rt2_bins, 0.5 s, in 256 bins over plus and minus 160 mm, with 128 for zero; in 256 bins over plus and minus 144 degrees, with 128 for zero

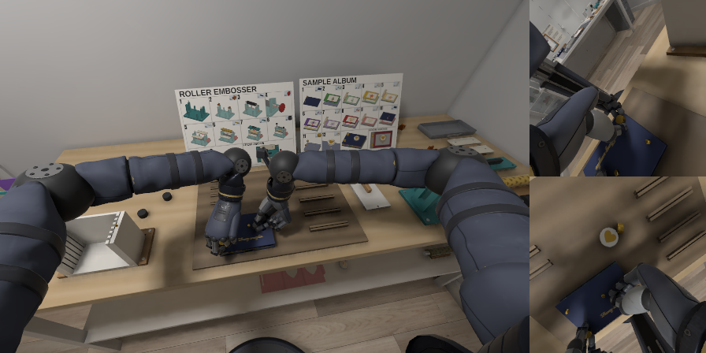R 446 -49 48, -22 68 -70, 21 -66 -72, 0, tips 16 40 124, 24 50 125, 5 46 123, -9 41 61, -21 40 55. L 415 51 50, -1 -1 -100, 88 -48 0, 17, tips 16 -31 125, 23 -63 125, 7 -64 126, -10 -42 56, -22 -42 51. Base. Head -10 46. Camera 129 -14 574, 69 -12 -72, -17 -98 0

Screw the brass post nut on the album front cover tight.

0 128 128 128 128 128 128 255 128 128 128 128 128 128 128 128 128 128 128 128 128 128 128 127 129 127 128 128 179 194 128 129 128 128 126 128 128 127 127 128 130 132 128 130 133 128 128 128 128 128
